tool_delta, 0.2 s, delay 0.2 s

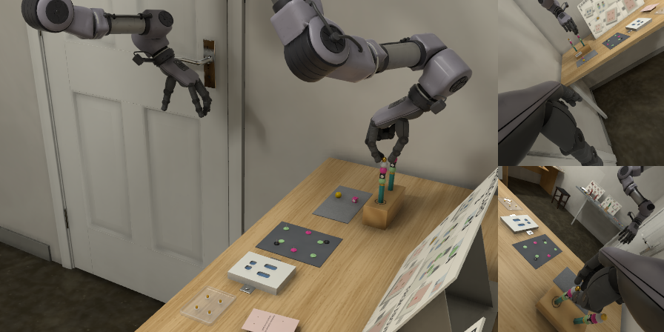R 304 537 1199, 0 100 0, -95 0 31, 10, tips 15 34 124, 22 61 126, 5 57 124, -11 40 61, -27 38 56. L -177 563 1566, 0 100 0, -94 0 35, 96, tips 15 12 123, 26 -105 124, 5 -106 125, -16 -106 122, -40 -102 103. Base. Camera 699, 0 42 91, 100 -1 0

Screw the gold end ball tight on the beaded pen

R500500500500500500509t500495500i500503500m500506501r500500505l500500503 B500500500
